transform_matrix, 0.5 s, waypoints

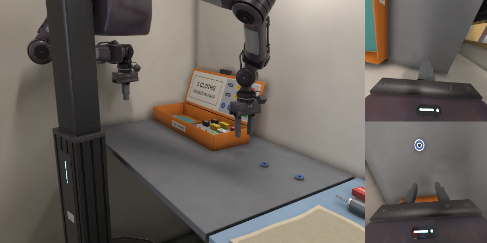R 352 -361 896, 0 0 -100, -97 26 0, 46. L 255 221 952, 0 0 -100, -100 9 0, 0. Base. Camera -625 -993 1278, 69 67 -29, 70 -72 1
right matrix: -0.256 -0.967 0.000 0.352 -0.967 0.256 -0.001 -0.361 0.001 0.000 -1.000 0.896; gripper: 0.046
left matrix: -0.086 -0.996 0.001 0.255 -0.996 0.086 0.000 0.221 -0.001 -0.001 -1.000 0.952; gripper: 0.000
base: 0.000 0.000 0.000

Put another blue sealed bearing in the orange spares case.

right matrix: -0.256 -0.967 -0.001 0.338 -0.967 0.256 -0.002 -0.441 0.002 0.001 -1.000 0.868
left matrix: -0.086 -0.996 0.000 0.255 -0.996 0.086 0.000 0.222 0.000 0.000 -1.000 0.952; gripper: 0.003
